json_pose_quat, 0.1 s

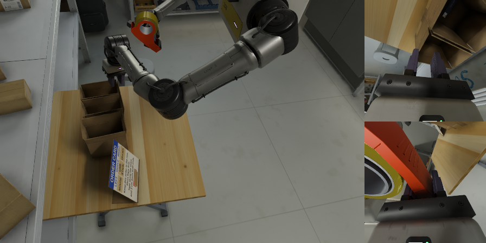R 362 -231 281, 14 99 -5, 45 -11 -89, 30. L 534 9 285, 15 2 -99, 92 37 15, 30. Base. Camera 485 826 1079, -18 -57 -80, -98 21 7
{"right": {"position": [0.362, -0.231, 0.281], "rotation": [0.657, -0.713, -0.121, -0.213], "gripper": 0.030}, "left": {"position": [0.534, 0.009, 0.285], "rotation": [0.058, 0.557, 0.827, 0.049], "gripper": 0.030}, "base": [0.000, 0.000, 0.000]}

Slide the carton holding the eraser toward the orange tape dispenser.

{"right": {"position": [0.362, -0.232, 0.282], "gripper": 0.000}, "left": {"position": [0.527, 0.008, 0.282], "rotation": [0.057, 0.666, 0.742, 0.059]}}
